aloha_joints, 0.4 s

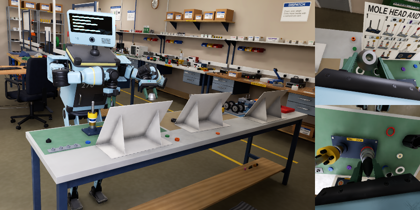R joints 113 17 -85 105 -90 94 -113, 427 -17 983, 0 1 -100, -34 94 1, 28. L joints 94 46 -58 118 -129 87 53, 570 199 1062, 67 -10 -74, -15 -99 0, 57. Torso joints 435. Base. Camera 1902 -775 1438, -77 59 -25, 59 80 9
[1.646, 0.802, -1.010, 2.063, -2.250, 1.524, 0.921, 0.52, 1.965, 0.304, -1.489, 1.827, -1.569, 1.639, -1.964, 0.26, 0.435, 0.000, 0.000, 0.000]

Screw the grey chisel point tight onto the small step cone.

[1.648, 0.800, -1.009, 2.063, -2.250, 1.526, 0.921, 0.43, 1.958, 0.304, -1.489, 1.821, -1.577, 1.645, -1.079, 0.00, 0.435, 0.000, 0.000, 0.000]
